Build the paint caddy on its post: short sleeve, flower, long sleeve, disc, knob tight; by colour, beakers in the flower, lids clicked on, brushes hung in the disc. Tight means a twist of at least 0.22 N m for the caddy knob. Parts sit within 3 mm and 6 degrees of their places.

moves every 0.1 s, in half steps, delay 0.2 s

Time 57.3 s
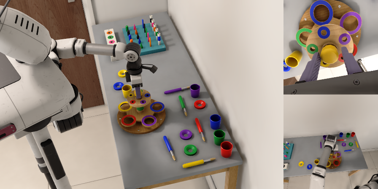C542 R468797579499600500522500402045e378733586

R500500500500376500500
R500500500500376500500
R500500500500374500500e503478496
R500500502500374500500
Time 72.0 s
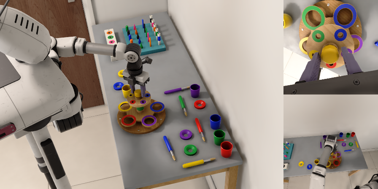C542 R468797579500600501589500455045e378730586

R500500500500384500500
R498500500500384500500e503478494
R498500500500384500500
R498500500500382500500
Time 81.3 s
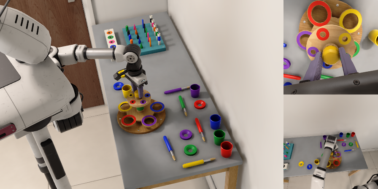C542 R468798579499600501445499584035e377744587

hold
hold
R502500498500502500511
hold
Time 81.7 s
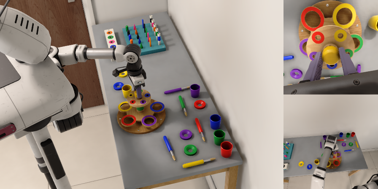C542 R468798580499600502467498594035e378744587

hold
hold
hold
hold
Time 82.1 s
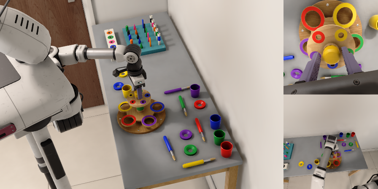C542 R468798579499600502468498595046e378744587

hold
R500480500
R500462500
R511452493500496500500
R529456484500488500500
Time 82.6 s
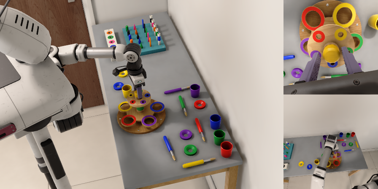C542 R468797579499600502468498595046e378743587

R557464466498478500500
R581472453498468500526
R600482439500458500500
R607492432500452500500
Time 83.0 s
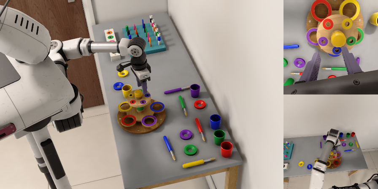C542 R476787574499600501458499591046e384738589

R609508429498448500500
R607520428498444500500
R603530428500442498500
R601534428500442498500
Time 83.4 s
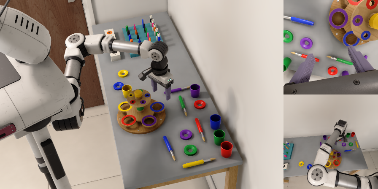C542 R495786562499600501433499574071e409733591

R603534430500442498500
R607534432500442498500
R608538439500444498500
R609544445500446498500
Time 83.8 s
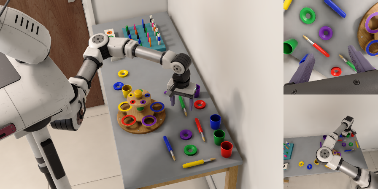C542 R516792548499600501409499541072e434733586

R610550453500448498500
R607554459500452500500
R596554467500460500500
R577552473500470498500
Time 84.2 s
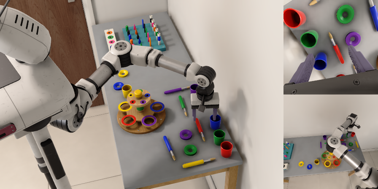C542 R541802534499600501400499499072e457737575

R546548486500482498500
R519542497500492498500
R504526503
hold
